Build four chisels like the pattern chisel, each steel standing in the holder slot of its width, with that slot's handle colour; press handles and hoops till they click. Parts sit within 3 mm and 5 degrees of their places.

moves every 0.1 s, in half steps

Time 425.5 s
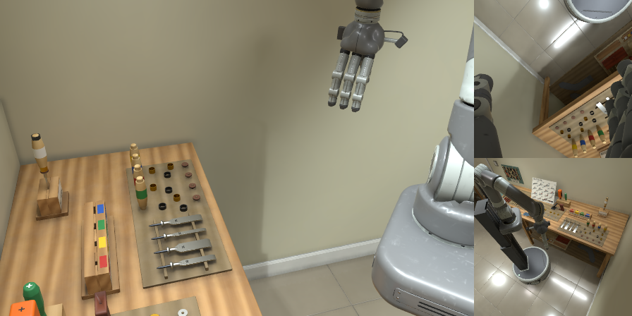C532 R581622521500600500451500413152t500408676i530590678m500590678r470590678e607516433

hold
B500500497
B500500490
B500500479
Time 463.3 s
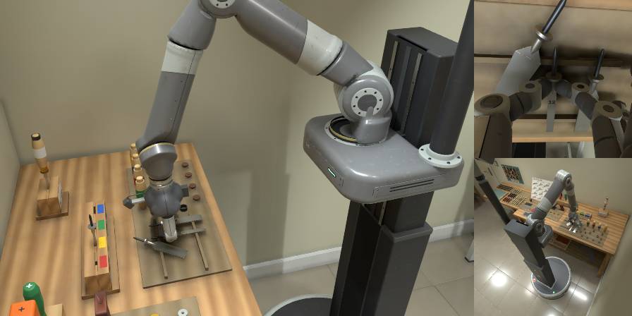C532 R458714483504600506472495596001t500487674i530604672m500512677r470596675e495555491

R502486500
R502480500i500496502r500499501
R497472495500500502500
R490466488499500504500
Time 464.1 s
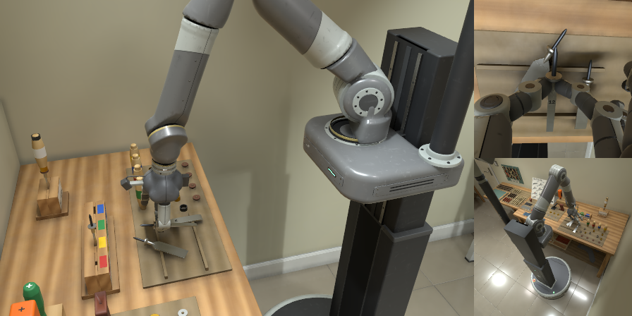C532 R453699477484599501473495596001t500487674i530597676m500512677r470594676e505543488

R479462475491500533500
R479464475491500533500
R481466475491500533500
R481468475491500535500
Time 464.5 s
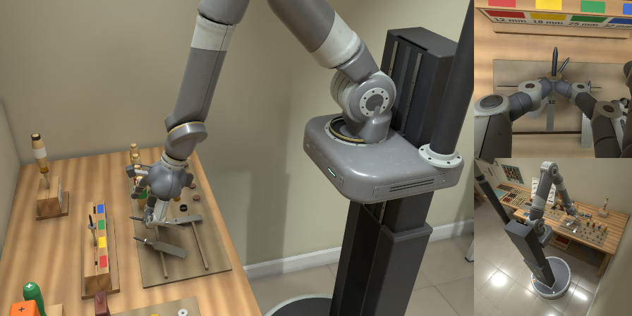C532 R448691471459591494474495597001t500487674i530597676m500512677r470594676e512537476

R479470477489500535500
R477470477491500535500
R477472479491502535500
R479472475491500535500
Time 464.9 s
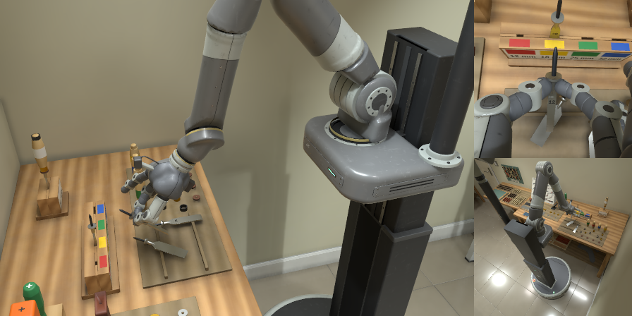C532 R443684466437577488476496597001t500487674i530597676m500512677r470594676e515537465

R479474475491500535500
R477476475491500535500
R475478474491500535500
R476478472489500535500
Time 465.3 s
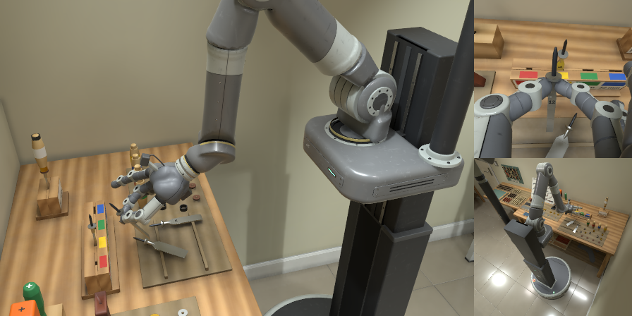C532 R438679461422560484477496597001t500487674i530597676m500512677r470594676e511541460

R474480470489500535500
R472482470489500535500e463550479
R470484467489500535500
R467486463491500535500
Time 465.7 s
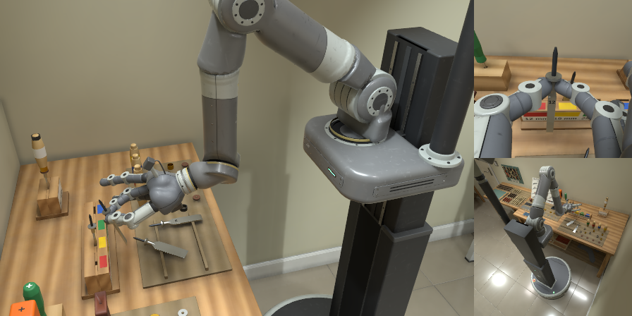C532 R430673453408533480478498597001t500487674i530597676m500512677r470594676e504551457

R465492463491500535500
R463500460489500533500
R469510465490500529500
R477516475493500521500
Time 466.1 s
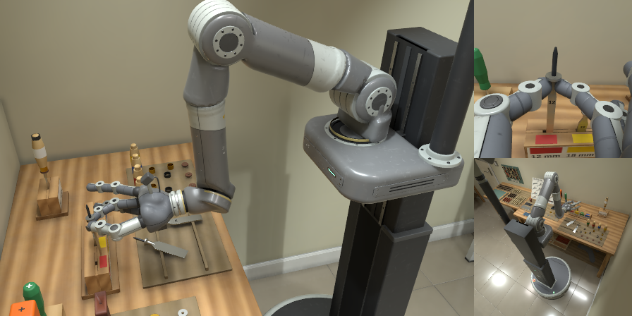C532 R423674446403511479479499598001t500487674i530597676m500512677r470594676e495566455

R488512486496500514500
hold
hold
hold
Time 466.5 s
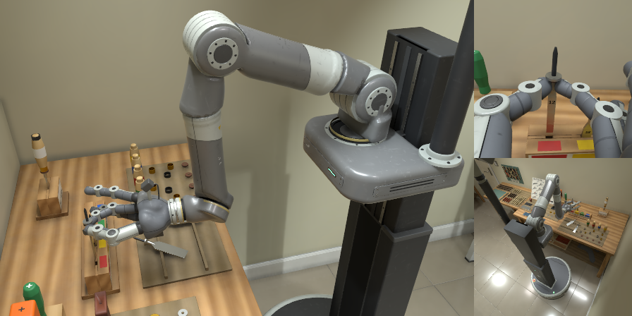C532 R422675444403507479479499598001t500487674i530597676m500512677r470594676e492571455

R500508500
R502516500500500502500
R502514500
R500510500
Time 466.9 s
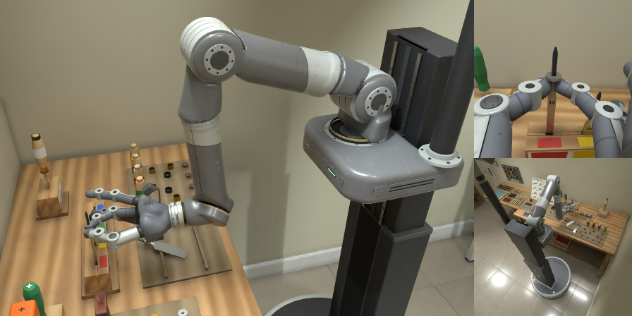C532 R422677445402506479479499598001t500487674i530597676m500512677r470594676e491574455

R498508500
R498510500
R498514500e499510490
R498516500e497516492
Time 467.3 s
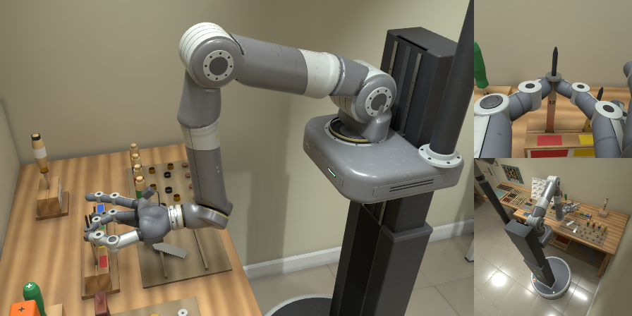C532 R422680444403506478478499598001t500487674i530597676m500512677r470594676e490577454

R498522498
R500526500500500498500
R500528502501500494500
R500526500503500490500
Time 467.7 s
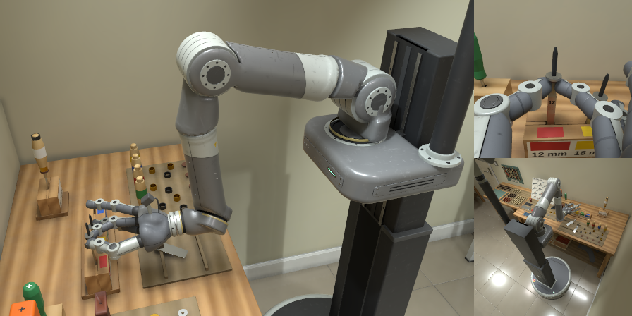C532 R422686444403508479478499598001t500487674i530597676m500512677r470594676e489581454

R502526500504500488500
R502522500504500486500
R500518500504500488500
R500514500503500490500
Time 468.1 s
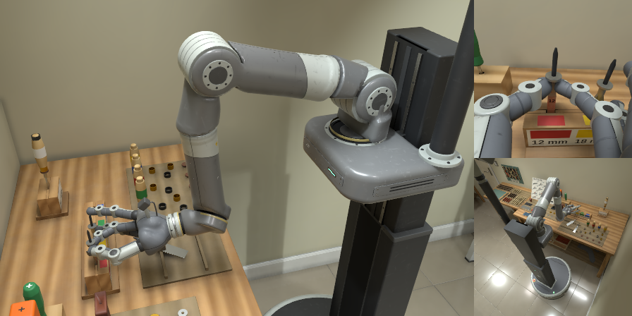C532 R422691444404517479478498598001t500487674i530597676m500511677r470594676e490580452

R500514500
R500510500501500496500
R498506500
Rt500532481m500450461
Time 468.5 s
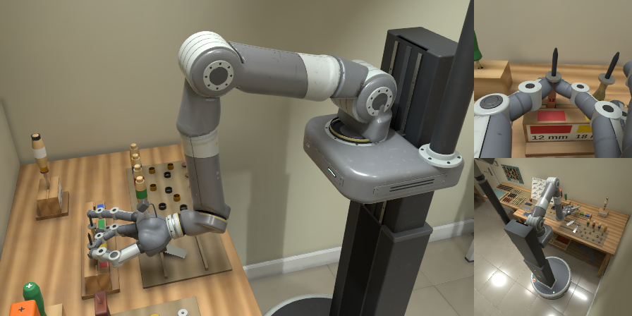C532 R422692444404519479478498598001t500487674i530597676m500511677r470594676e490580452

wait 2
Rt500517492m500471484
R498502500500498500500t500501500m500499500
Rt500499500m500501500
Rt500497500m500502500
